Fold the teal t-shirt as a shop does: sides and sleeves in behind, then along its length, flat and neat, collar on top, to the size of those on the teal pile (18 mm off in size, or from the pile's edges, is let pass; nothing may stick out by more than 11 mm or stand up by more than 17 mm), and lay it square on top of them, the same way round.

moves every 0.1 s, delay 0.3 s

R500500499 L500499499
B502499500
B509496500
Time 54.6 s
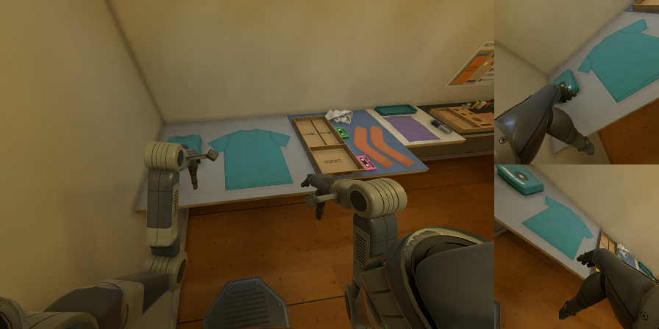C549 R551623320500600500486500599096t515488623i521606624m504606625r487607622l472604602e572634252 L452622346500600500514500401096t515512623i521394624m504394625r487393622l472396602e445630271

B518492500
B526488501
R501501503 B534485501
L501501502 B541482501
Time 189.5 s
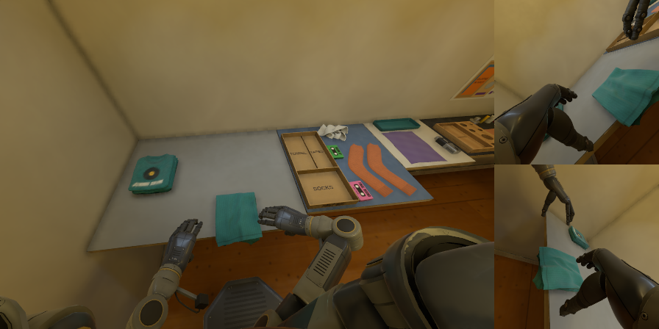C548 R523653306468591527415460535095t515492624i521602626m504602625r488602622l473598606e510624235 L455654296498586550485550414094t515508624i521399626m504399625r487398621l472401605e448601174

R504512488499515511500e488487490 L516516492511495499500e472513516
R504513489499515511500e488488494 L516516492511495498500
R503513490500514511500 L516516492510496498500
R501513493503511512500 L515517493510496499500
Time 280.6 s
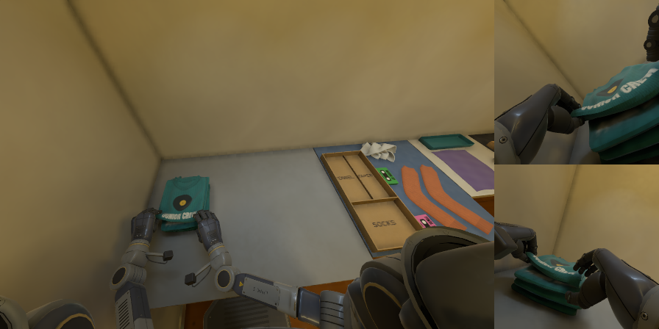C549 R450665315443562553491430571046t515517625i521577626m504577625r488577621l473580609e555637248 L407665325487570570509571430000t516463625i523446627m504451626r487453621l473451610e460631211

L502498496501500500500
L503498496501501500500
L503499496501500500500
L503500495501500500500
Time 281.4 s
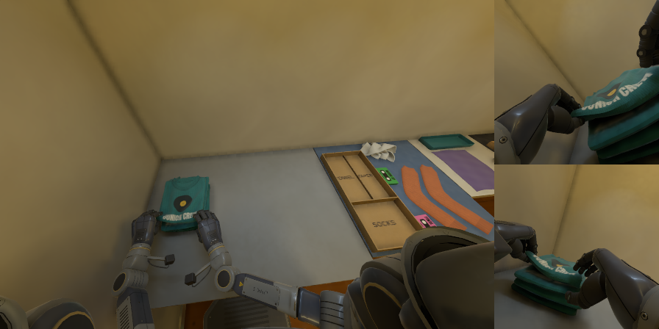C549 R450665315443562553491430571046t515517625i521577626m504577625r488577621l473580609e555637248 L409664322487568573509574433000t516463625i523446627m504451626r487453621l473451610e462630210

hold
hold
hold
hold
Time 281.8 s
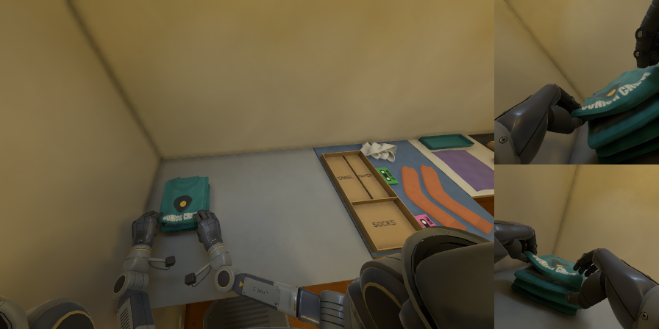C549 R450665315443562553491430571046t515517625i521577626m504577625r488577621l473580609e555637248 L409664322487567573509574433000t516463625i523446627m504451626r487453621l473451610e463629210

R500498501
R498497503
R497497504
R497497505
R497497506
R497497506
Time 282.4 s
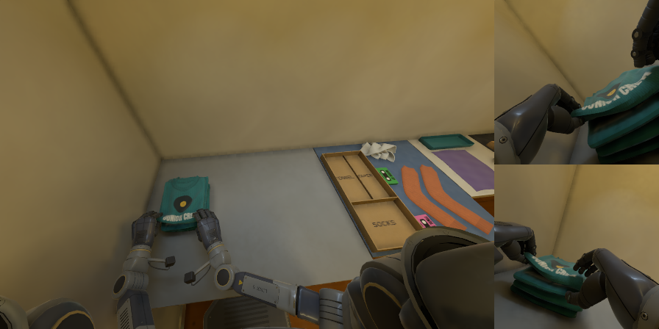C548 R449664317443562553491430571046t515517625i521577626m504577625r488577621l473580609e555637250 L409664322487567573509574433000t516463625i523446627m504451626r487453621l473451610e462629210

R498498506
R498499508
R498500508
R499500508
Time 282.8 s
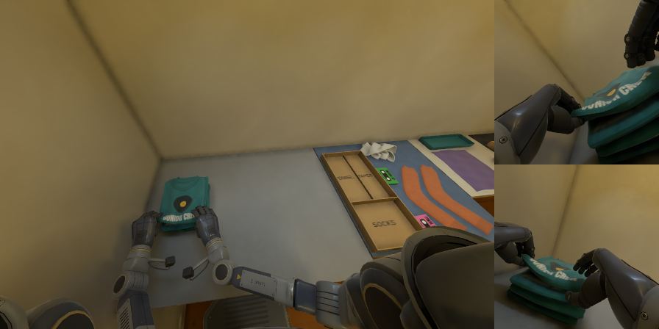C549 R447663320443562553491430571046t515517625i521577626m504577625r488577621l473580609e554637254 L409664322487567573509574433000t516463625i523446627m504451626r487453621l473451610e463629210

R500500508
R500499508 L501499499
R499499507
R499500505
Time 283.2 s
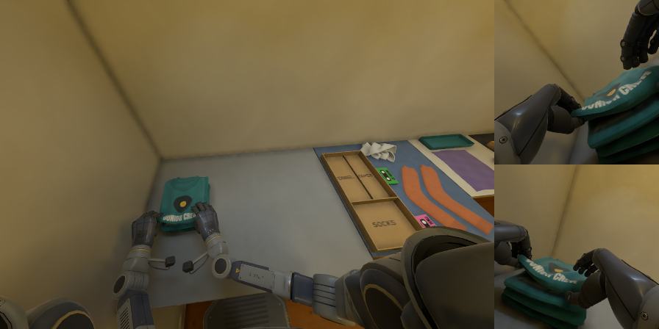C549 R447664324443562553491430571046t515517625i521577626m504577625r488577621l473580609e553637258 L409664322487567573509574433000t516463625i523446627m504451626r487453621l473451610e463629210

hold
hold
hold
R501500499t500505500i500495500m500495500r500495500l500495500
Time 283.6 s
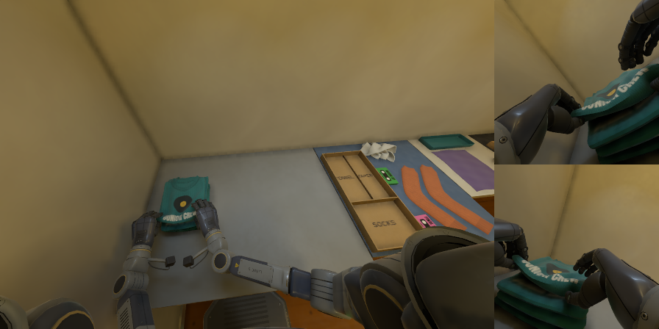C549 R446664326443562553491430571046t515517625i521577626m504577625r488577621l473580609e552637260 L409664322487567573509574433000t516463625i523446627m504451626r487453621l473451610e463629209

R501501498
R501502498t500505500i500495500m500495500r500495500l500495500
R501501497t500505500i500495500m500495500r500495500l500495500
R501501497t500505500i500495500m500495500r500495500l500495500
R501501498t500505500i500494500m500495500r500495500l500495500
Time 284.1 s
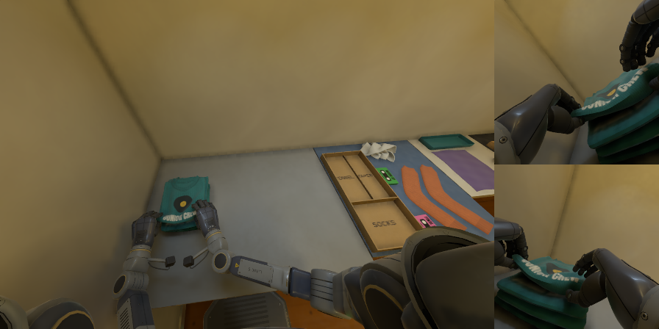C549 R446664326443562553491430571036t515521625i521572626m504572625r488573621l473575609e552637260 L409664322487567573509574433000t516463625i523446627m504451626r487453621l473451610e463629210

R501501498t500505500i500494500m500495500r500495500l500495500
R500501498t500506500i500494500m500495500r500495500l500495500
R500501497t500506500i500494500m500495500r500495500l500495500
R501501498t500506500i500494500m500495500r500495500l500495500
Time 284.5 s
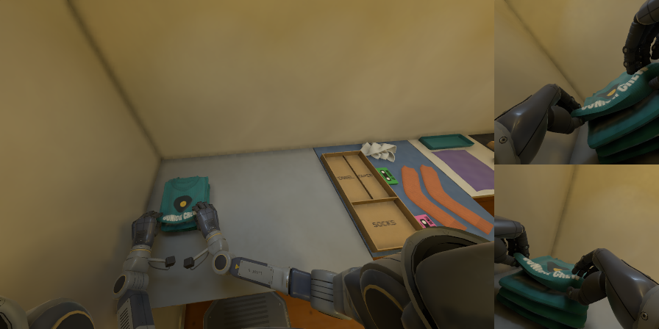C549 R446665325443562553491430571024t515526625i521565626m504566625r488566622l472568609e552637260 L409664322487567573509574433000t516463625i523446627m504451626r487453621l473451610e463629210

R501502498t500506500i500494500m500495500r500495500l500495500
R501501498t499506500i500494500m500495500r500495500l500495500
R501500498t499507500i500493500m500495500r500495500l500495500
Rt499508499i500493499m500494500r500495500l500495500
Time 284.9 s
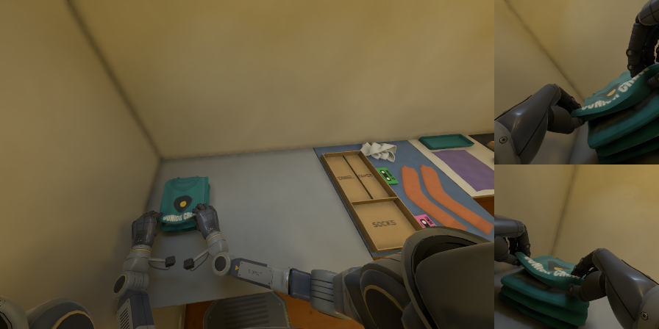C549 R446666325443562553491430571011t516533625i521558626m504560625r488560622l472562609e552637260 L409664322487567573509574433000t515463625i523446627m504451626r487453621l473451610e463629210

Rt500509499i500491498m500494500r500494500l500494500
Rt500506499m500493499r500494500l500494500
Rt500506498i500496498m500492498r500493499l501494500
Rt500510497i499495498m500496498r500494499
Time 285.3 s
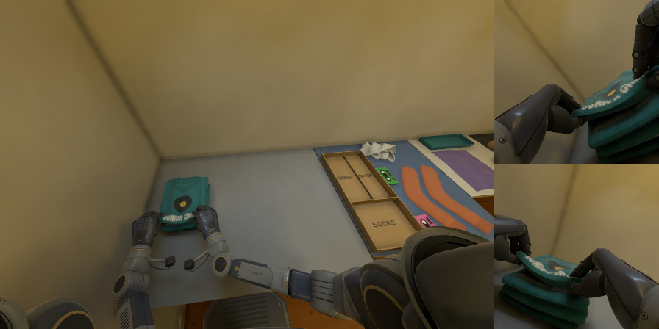C549 R446666325443562553491430571005t515535626i521554627m504556627r487555622l472555609e552637260 L409664322487567573509574433000t515463625i523446627m504451626r487453621l473451610e463629210

Rt500516495i499493497m500496497
Rt501521494i499489497m500495497
Rt501524493i499488496m500493497r501497499
hold
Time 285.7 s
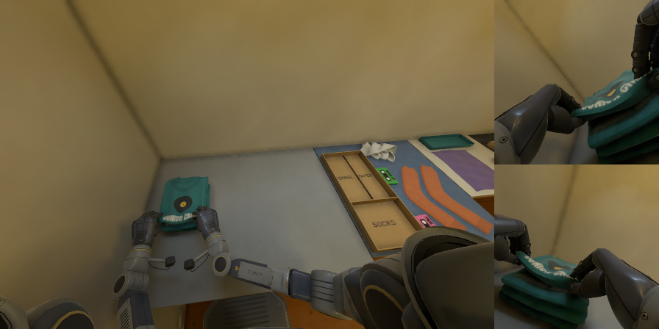C549 R446666325443562553491430571004t515534626i521553626m504554627r487550623l473549609e552637260 L409664322487567573509574433000t515463625i523446627m504451626r487453621l473451610e463629210

Rt501523492
Ri498487495
hold
R501500498
R501500497 L501500499
R502499496501500500500
R502499496 L501500498
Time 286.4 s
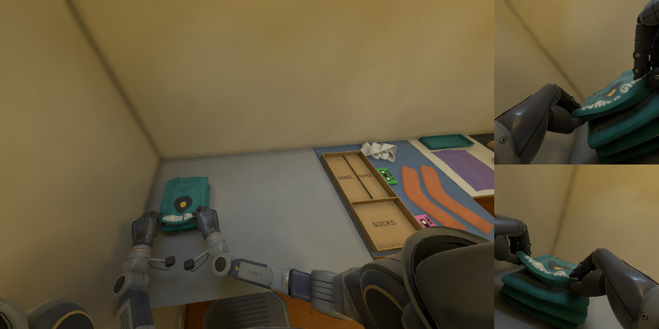C549 R446666325443562553491430571004t515535626i523552626m503554627r487550623l473549609e552637259 L409664322487567573508574433000t515463625i523446627m504451626r487453621l473451610e463629210

R502499496501500500500 L501500498
R503499495 L501500498
R503499495501500501500 L502500498
R503499496501500501500 L502500498
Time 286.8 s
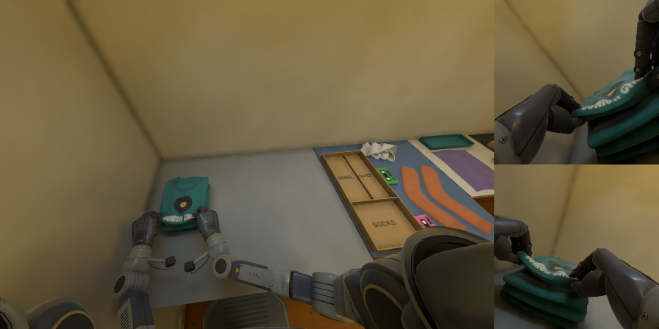C549 R447666323443562554491430570003t515535626i523552626m503554627r487550623l473549609e553637258 L409664321487567573509574433000t515463625i523446627m504451626r487453621l473451610e463629209

R503499496501500500500 L502500498
R503499496502500500500 L502501497
R503500496 L502501497
R503500496 L503500497
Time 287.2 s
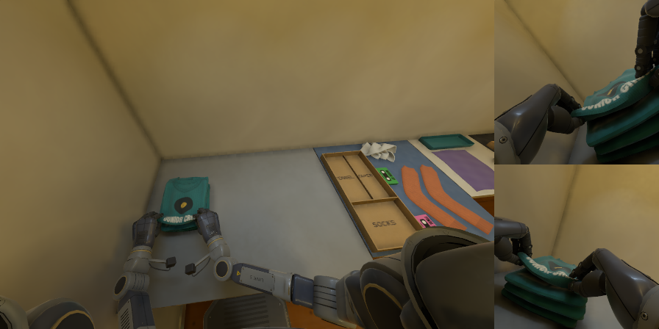C549 R448666322442561555491429569003t515535626i523552626m503554627r487550623l473549609e554637255 L410664321486567573508574433000t515463625i523446627m504451626r487453621l473451610e463629209

R503499496 L503499497
R503499496501500500500 L503499497
R503500496 L503500496
R503500496501500501500 L503500496
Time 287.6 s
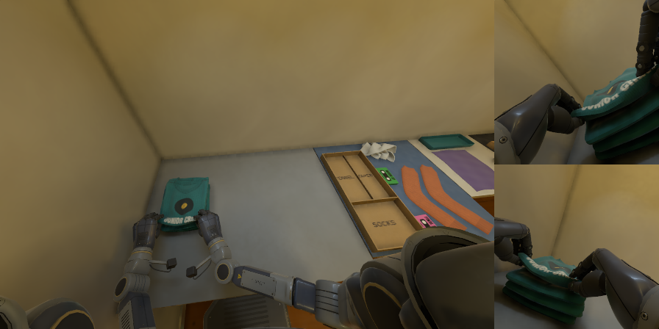C549 R449665321442560556491428568003t516535626i523552626m503554627r487550623l473549609e554637253 L411665320487567573509574433000t515463625i523446627m504451626r487453621l473451610e464629209

R503500496501500501500 L503500497
R503500497501500500500 L503500497e499499496
R502499498 L503500496
R502499498 L503500496
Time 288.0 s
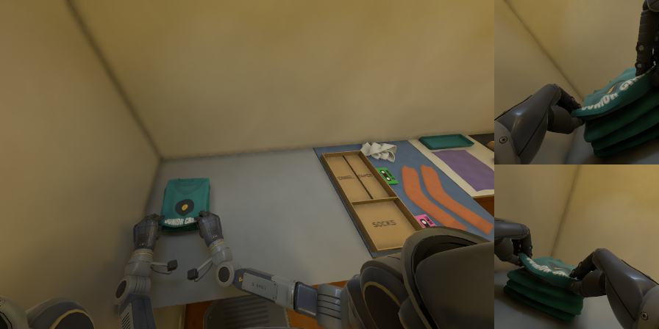C549 R450665319442558556491426567003t516535626i523552626m503554627r487550623l473549609e555637250 L411665319487567573508574433000t515463625i523446627m504451626r487453621l473451610e465628208

R502500498
hold
hold
hold
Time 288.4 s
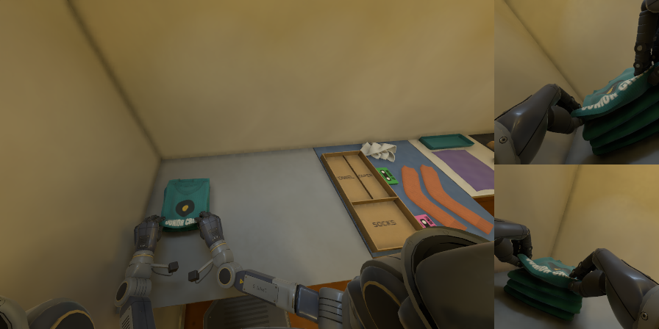C548 R451665319442558557491426567003t516535626i523552626m503554627r487550623l473549609e555637249 L412665318486567573509574433000t515463625i523446627m504451626r487453621l473451610e465627206

L501500498
R501499498 L501500496
L501500496
L500499496
L500500496
R500500498 L501500496
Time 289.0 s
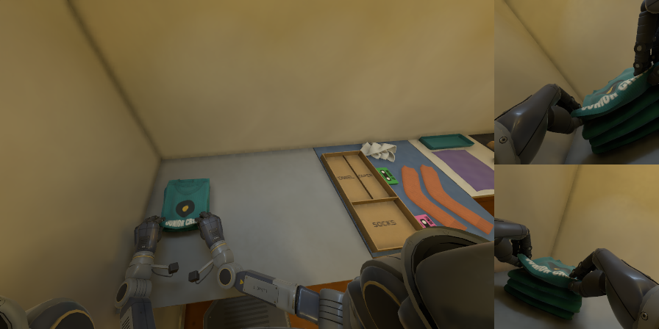C549 R451665318442558557491426567003t516535626i523552626m503554627r487550623l473549609e555637248 L413665317487567573508574433000t515463625i523446627m504451626r487453621l473451610e465627206

L501500496
R501499498 L501499496
R501499498 L501500496
R501500498 L500500496
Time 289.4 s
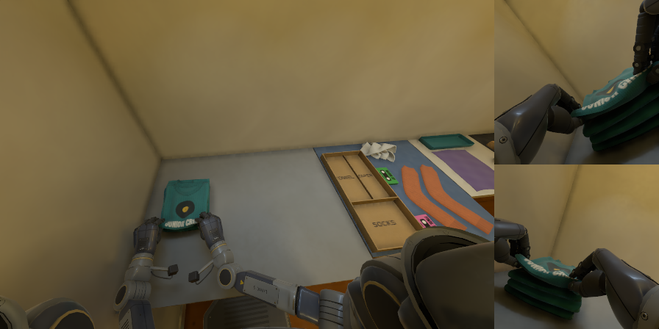C549 R451665318442558557491426567003t516535626i523552626m503554627r487550623l473549609e555637248 L413665316487567573509574433000t515463625i523446627m504451626r487453621l473451610e466626205

L500500497
L501500497
hold
R500499498 L500499498
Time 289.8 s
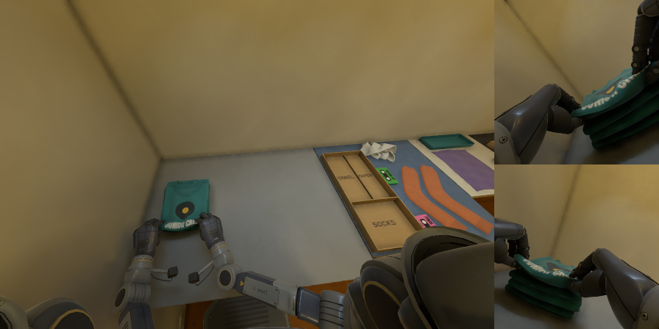C548 R451665318442558557491426567003t516535626i523552626m503554627r487549623l473549609e555637248 L413666314487567573508574433000t516463625i523446627m504451626r487453621l473451610e466626205

hold
hold
hold
Rt501518494i498492497m501496497r500501500l498503501 Lt501485495i498508497m500502498r500496501l498496501
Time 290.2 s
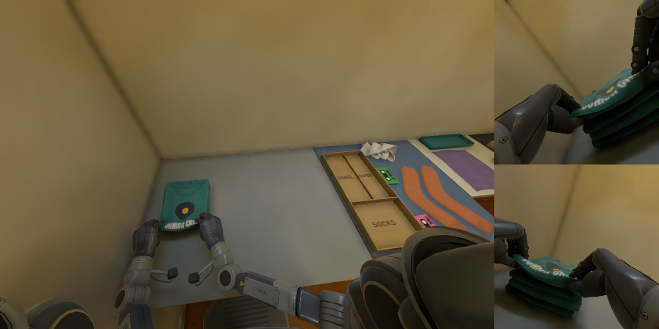C549 R451665317442558557491426567003t516535626i523552626m503554627r487549623l473549609e555637248 L413666314487567573509574433000t516463625i523446627m504451626r487453621l473451610e467626205

Rt500498499i499511502m500511500r499515502l497514503 Lt500504500i499489501m500489500r499484503l495483503
Rt499476499i500531501m500530499r499533501l497534501 Lt499526500i500471500m500461502r498468502l497466501
R501500500t500471499i500532499m500533499r499538498l500535499 Lt499535500i499463499m501462500r499463499l502463497
Rt500471498i498522498r501526497 Lt500529499i499475498m501474498r501474498l504476496
Rt500485499i498513498m501511499l502511497 Lt500527498i499490498m500490497r502487498l503489497
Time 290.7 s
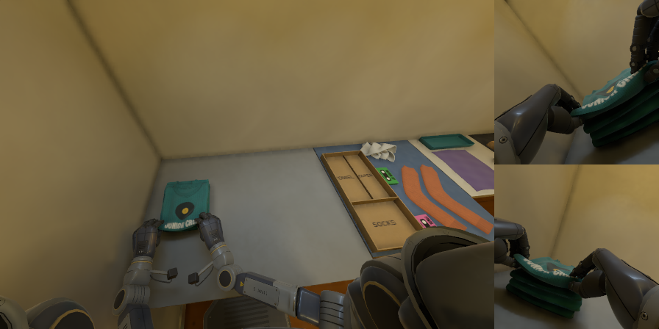C548 R451665317442558557491426567021t515530626i522565628m503567627r486565625l469565613e555637248 L413666314487567573508574433019t515469626i522434628m503437628r486436624l468433613e467626205

Rt500494499l502506498 Lt500526497m500496499r501495499l501496499
Lt500510498
Lt500498500r500499500
Lt500494502
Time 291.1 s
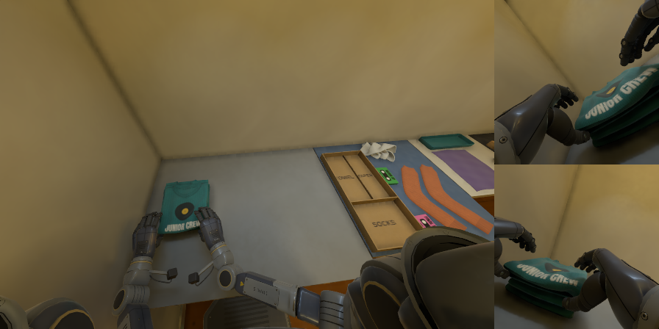C548 R451665317442558557491426567073t515503625i521590626m504591626r487591622l471591609e555637248 L413666314487567573508574433076t515500624i521409626m504410625r487410622l472408608e467626205

Lt500496501
hold
R501499498 Lt500499500
L501499498
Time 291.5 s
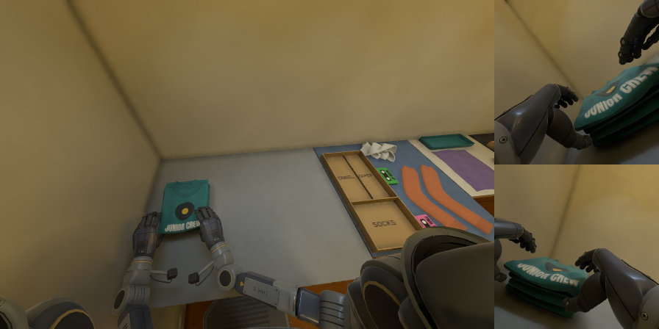C548 R451665317442558557491426567073t515503624i521591626m504591626r487591622l472593608e555637248 L413666314487567573508574433074t515498624i521409626m504409625r487409622l472409609e467626205

R500499498 L501499497499500499500
R500499498499500500500 L500499496
R501499497 L500499496499500500500
R501499497499500500500 L501499497
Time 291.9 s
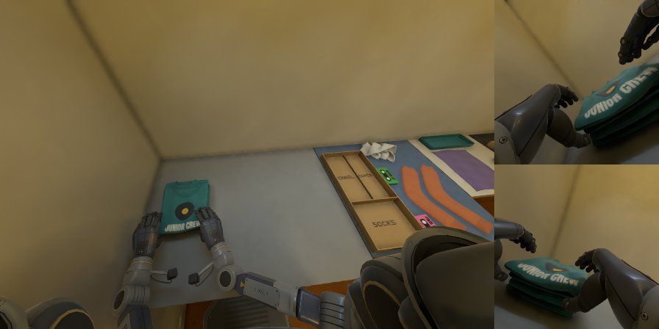C548 R451665317442558557491426567073t515503624i521591626m504591626r487591622l472593608e555637247 L413665313487568573509574433073t515497624i521409626m504409625r487409622l472409609e467626204

R501499497498500500500 L501498497498500500500
R501498497497500500500 L501498496497500500500
R501497497497500500500 L501498495497500500500
R501497496497500499500 L500497495498500500500
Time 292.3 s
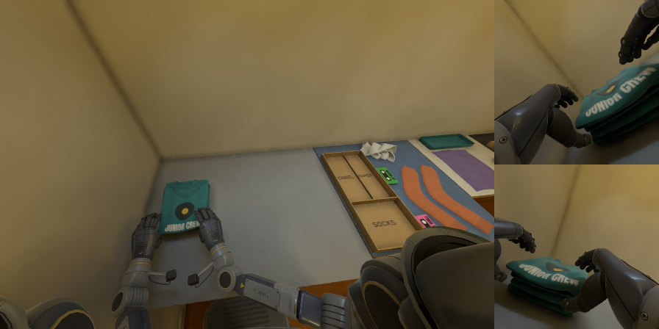C548 R451665316442560555491428569073t515503624i521591626m504591626r487591622l472593608e555637246 L413665312487569571509572431073t515497624i521409626m504409625r487409622l472409609e467625203

R502498495 L501497494498500500500
R501497494498500500500e499498490 L501497494497500499500
R501497493497500500500 L501497494497500499500
R501496493497500500500 L501496493497500500500
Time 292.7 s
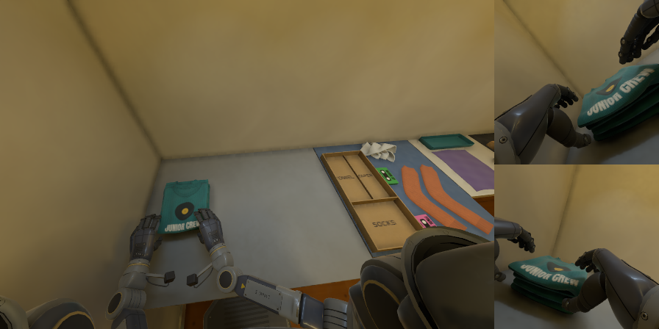C548 R451664314443563553490431571073t515503624i521591626m504591626r487591622l472593608e556636243 L413664310487572568509569429073t515497624i521409626m504409625r487409622l472409609e467623200

R501496493497500500500 L501496492497500500500
R502496493497500500500 L501496493497500500500
R502497495498500500500 L501497494e496496492
R501499497
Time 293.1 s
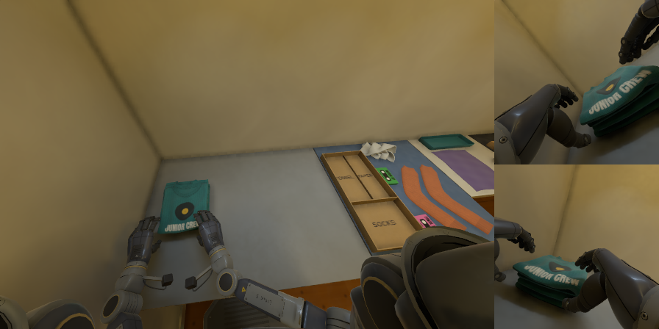C548 R451663311443565550490434575073t515503624i521591626m504591626r487591622l472593608e556636238 L413663307488575565510566425073t515497624i521409626m504409625r487409622l472409609e466621197

hold
hold
hold
hold
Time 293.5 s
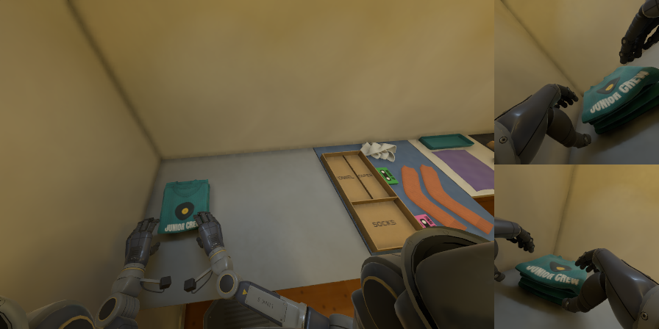C548 R452662310443566549490436576073t515503624i521591626m504591626r487591622l472593608e556635236 L413662305488576563510565424073t515497624i521409626m504409625r487409622l472409609e465620195

hold
Re502501506
Re504502512
Re505502513
hold
Re503501509
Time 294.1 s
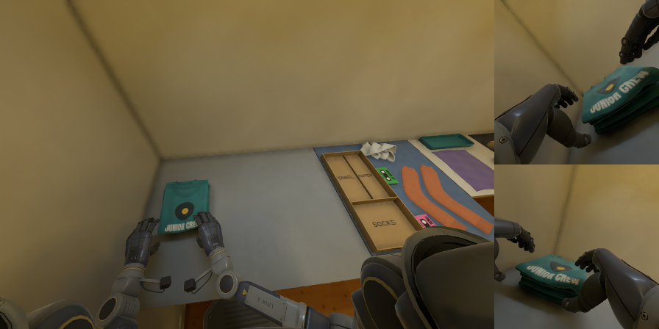C548 R452662310443566549490435576073t515503624i521591626m504591626r487591622l472593608e557635239 L413662306488576563510565424073t515497624i521409626m504409625r487409622l472409609e465620195

hold
R500499499e502501509
R501495501498501499500e502501507 L501495500498500499500
R500488500497500499500 L501489500496500499500
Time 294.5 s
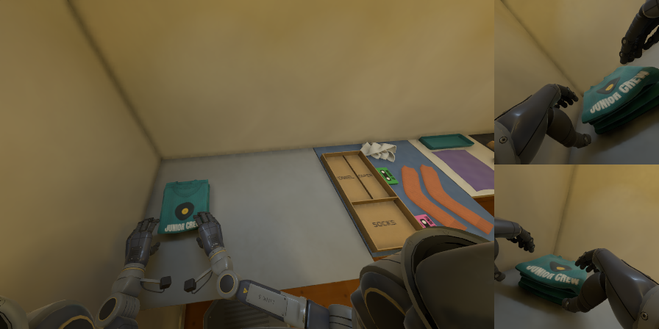C548 R452662310443566549490435576073t515503624i521591626m504591626r487591622l472593608e558636242 L413663306488576563510565424073t515497624i521409626m504409625r487409622l472409609e465620195

R500484501496500499500 L501484501496500500500
R500484501495500500500 L500483502496500500500
R500483502495500500500 L500482503495500499500
R500483504495500499500 L500482504495500499500
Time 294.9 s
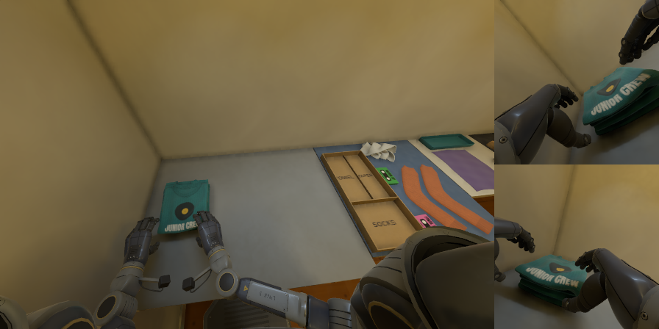C549 R452659310444568547490438578073t515503624i521591626m504591626r487591622l472593608e559636244 L413660305489579560510561422073t515497624i521409626m504409625r487409622l472409609e460618191

R499484506494500499500 L500483505495500500500
R499486506494500499500 L501485506494500500500
R500489506494500499500 L501488507494500499500
R500492507494500500500 L500492507493500499500
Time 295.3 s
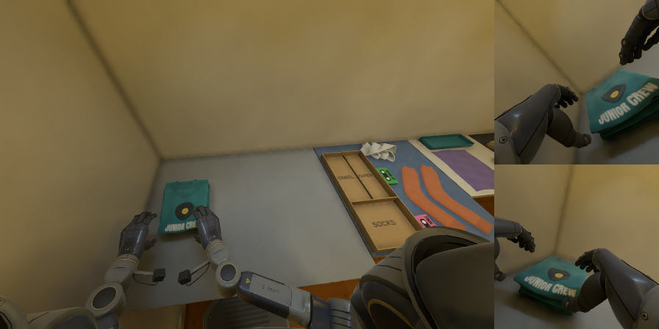C548 R451652312444572541489445583073t515503624i521591626m504591626r487591622l472593608e558636245 L413652307490583554511555417073t515497624i521409626m504409625r487409622l472409609e454618189

R500495510493500499500 L499496510493500499500
R499498513493500499500 L498498513493500499500
R498499519492500499500 L498500518492500499500
R497499524492500499500 L498500523492500499500
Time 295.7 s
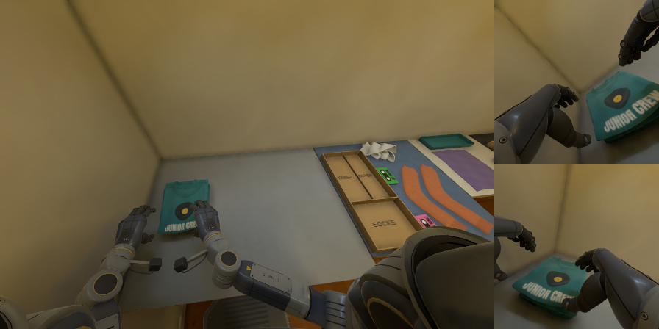C548 R451648314445577534489453588073t515503624i521591626m504591626r487591622l472593608e555637250 L413648310490588546511547412073t515497624i521409626m504409625r487409622l472409609e456625198

R497499528492500499500 L497499527492500499500
R497499530492500499500 L497498530492500499500
R497499531492500499500 L498498531492500499500
R497499531492500499500 L498498531492500500500
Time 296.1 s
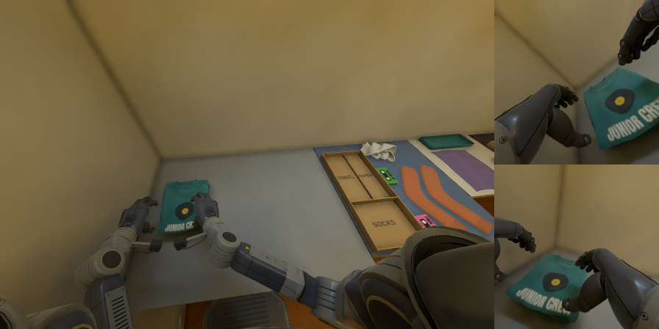C548 R450648323446581524488465593073t515503624i521591626m504591626r487591622l472593608e551637259 L412648319492593535512536407073t515497624i521409626m504409625r487409622l472409609e453633215

R497499530493500499500 L497499530493500500500
R498499529493500499500 L498499528493500499500
R498500527494500499500 L498500526493500499500
R498502525494500499500 L498502525494500500500
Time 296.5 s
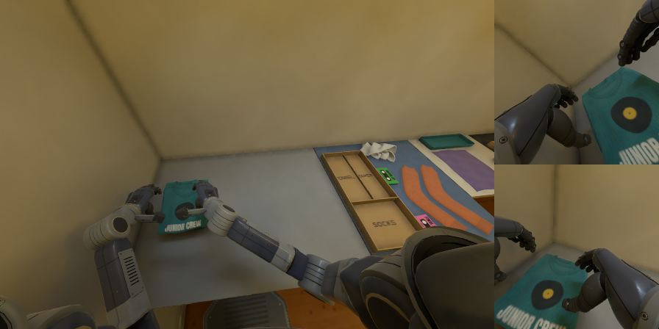C549 R448648337448584513487477596073t515503624i521591626m504591626r487591622l472593608e545635272 L410648332493597523512524404073t515497624i521409626m504409625r487409622l472409609e448637236

R498505524495500500500 L499504524495500500500
R498507524495501500500 L499506524495500500500
R499508523495501499500 L498508523495500500500
R498509521496500499500e495489520 L498509522496500500500
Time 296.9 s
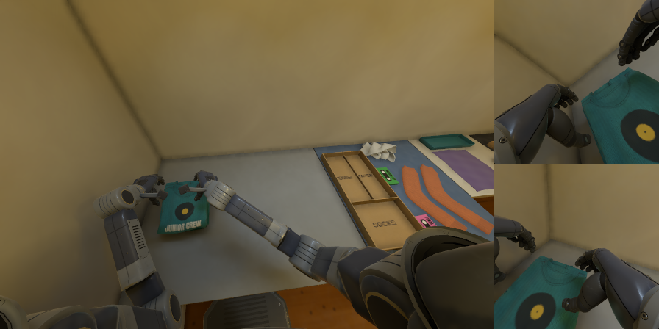C549 R446649348449586505487487598073t515503624i521591626m504591626r487591622l472593608e542631282 L409649343495599513513513402073t515497624i521409626m504409625r487409622l472409609e445636251

R499510520496500500500 L498509520496500499500
R500510520496500500500 L499509519496500499500
R499509518496500500500 L499508517497500500500
R499508515497500500500 L499508515497500500500
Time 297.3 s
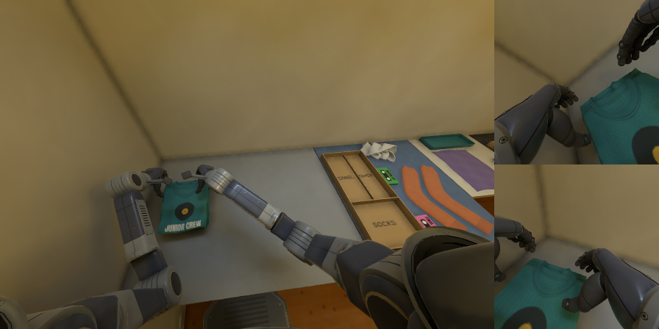C549 R445654358450587499487494599073t515503624i521591626m504591626r487591622l472593608e539626290 L408653354496600505513505401073t515497624i521409626m504409625r487409622l472409609e443633262

R500505509498500500500 L500505510
hold
R501499499
hold
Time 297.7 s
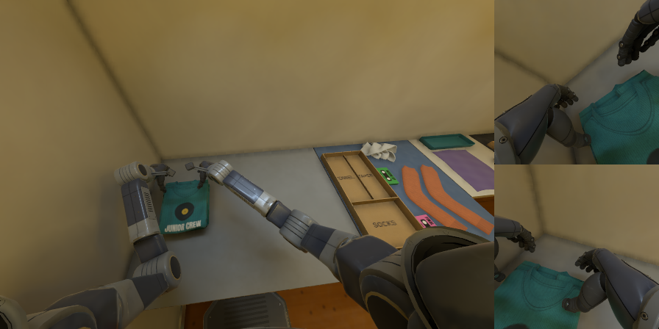C549 R445658366450586493487500599073t515503624i521591626m504591626r487591622l472593608e537623295 L407657361497600499513499401073t515497624i521409626m504409625r487409622l472409609e442630269

R501499499
hold
R501501500 L500501499
R501504499 L501504499
